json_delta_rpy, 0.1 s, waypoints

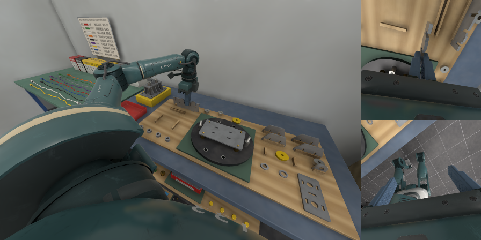R 303 -180 344, 0 0 -100, 0 -100 0, 110. L 462 442 113, -1 -1 -100, 94 34 -1, 4. Base. Head 49 40. Camera 85 65 442, 50 58 -64, 76 -65 0

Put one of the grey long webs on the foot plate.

{"right": {"position": {"x": -0.2, "y": -0.2, "z": 0.0}}, "left": {"position": {"x": -5.8, "y": -112.1, "z": 28.0}, "rotation": {"roll": 0.4, "pitch": 0.2, "yaw": 0.0}, "grip": 0.00}, "base": {"forward": 0.2, "left": -0.2, "turn_left": 0.0}, "head": {"pan": -0.4, "tilt": 0.1}}
